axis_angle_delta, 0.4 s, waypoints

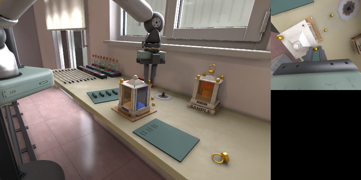R 622 197 889, 0 0 -100, 80 60 0, 19. Base. Camera 715 -400 1052, -23 91 -33, 96 26 5

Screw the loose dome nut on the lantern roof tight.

position: 0.0 0.0 0.0; rotation: 0.00 0.00 1.00 51.2
base: 0.0 0.0 0.0
